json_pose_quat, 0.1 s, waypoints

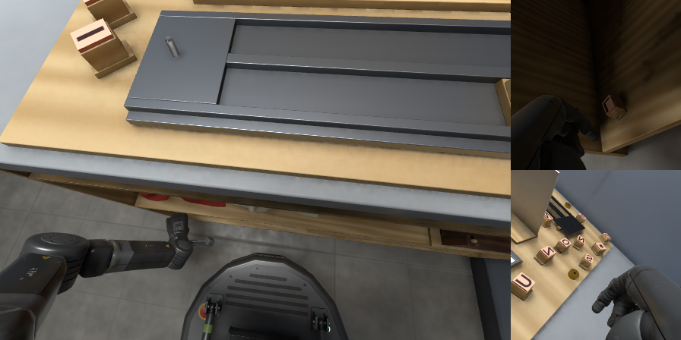R 407 -383 975, 19 5 -98, 96 20 20, 25, tips 15 19 125, 15 74 125, 6 43 74, -10 40 66, -22 39 60. L 337 365 142, -5 34 -94, -96 -28 -4, 29, tips 15 -16 125, 15 -77 126, 6 -44 74, -10 -41 66, -21 -39 60. Base. Head 7 42. Camera 304 9 1008, 32 9 -94, 11 -99 -6
{"right": {"position": [0.407, -0.383, 0.975], "rotation": [0.059, 0.626, 0.773, 0.082], "gripper": 0.025, "thumb": [0.015, 0.019, 0.125], "index": [0.015, 0.074, 0.125], "middle": [0.006, 0.043, 0.074], "ring": [-0.010, 0.040, 0.066], "little": [-0.022, 0.039, 0.060]}, "left": {"position": [0.337, 0.365, 0.142], "rotation": [0.120, -0.789, 0.590, 0.124], "gripper": 0.029, "thumb": [0.015, -0.016, 0.125], "index": [0.015, -0.077, 0.126], "middle": [0.006, -0.044, 0.074], "ring": [-0.010, -0.041, 0.066], "little": [-0.021, -0.039, 0.060]}, "base": [0.000, 0.000, 0.000], "head": [0.120, 0.739]}

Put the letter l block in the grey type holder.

{"right": {"rotation": [0.059, 0.625, 0.774, 0.081], "ring": [-0.010, 0.041, 0.065], "little": [-0.021, 0.039, 0.059]}, "left": {"position": [0.345, 0.365, 0.138], "thumb": [0.015, -0.017, 0.124], "index": [0.015, -0.076, 0.125], "ring": [-0.010, -0.040, 0.065]}, "head": [0.115, 0.739]}
